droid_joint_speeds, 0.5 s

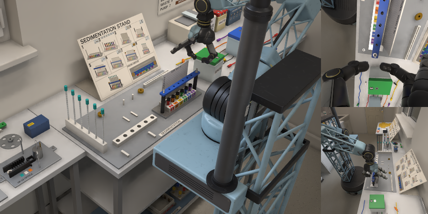R joints 96 58 72 111 -63 63 -2, 481 -440 974, 0 0 -100, 100 10 0, 26, tips 0 -26 158, 30 123 158, 0 24 160, -30 123 159. Torso joints 543. Camera -419 969 1952, 49 -63 -60, -76 -65 6

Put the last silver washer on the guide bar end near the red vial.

[0.10, 0.06, 0.15, 0.00, -0.03, 0.14, -0.71, 0.82, 0.000, 0.000, 0.000, 0.000, 0.000, 0.000, 0.000, 0.000, 0.000, 0.000, 0.000, 0.000, -0.001]
